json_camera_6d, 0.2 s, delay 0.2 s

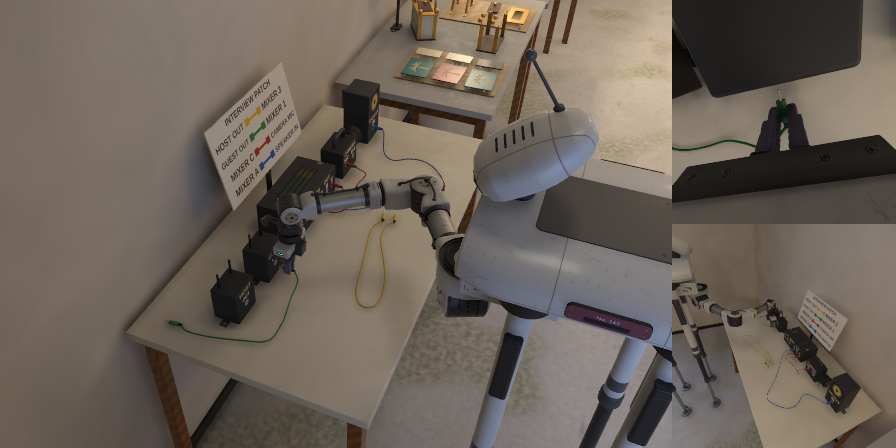R -134 125 1862, -6 73 68, 39 -60 69, 11. Base. Camera 1361, 0 -76 -65
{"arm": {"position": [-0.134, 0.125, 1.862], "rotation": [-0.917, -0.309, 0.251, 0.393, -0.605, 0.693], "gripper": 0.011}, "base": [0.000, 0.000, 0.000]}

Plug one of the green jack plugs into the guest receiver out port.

{"arm": {"position": [-0.139, 0.119, 1.871], "rotation": [-0.917, -0.309, 0.251, 0.393, -0.605, 0.693], "gripper": 0.000}, "base": [0.000, 0.000, 0.000]}
